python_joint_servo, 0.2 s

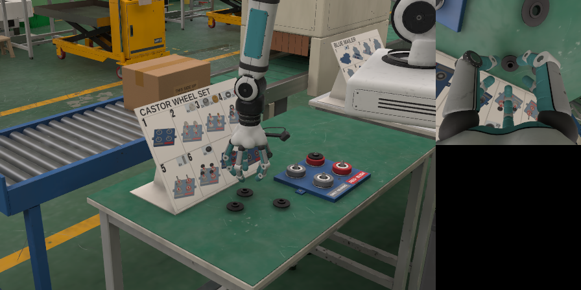R joints 0 54 119 -2 7 -50, 458 0 72, 0 -1 -100, 62 79 0, 58, tips 0 -37 147, 36 -12 147, 22 30 147, -22 30 147, -36 -11 147. Torso joints 876. Base. Camera -46 1240 722, 40 -83 -39, -90 -44 1
arm.servo_j([0.001, 0.938, 2.079, -0.032, 0.124, -0.875])
arm.gripper.move(0.058)
arm.move_thumb(0.000, -0.037, 0.147)
arm.move_index(0.036, -0.012, 0.147)
arm.move_middle(0.022, 0.030, 0.147)
arm.move_ring(-0.022, 0.030, 0.147)
arm.move_little(-0.036, -0.011, 0.147)
torso.move(0.876)
base.move(0.000, 0.000, 0.000)

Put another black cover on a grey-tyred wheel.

arm.servo_j([-0.014, 0.980, 2.048, 0.008, 0.111, -0.900])
arm.gripper.move(0.059)
arm.move_index(0.037, -0.012, 0.147)
arm.move_middle(0.023, 0.030, 0.147)
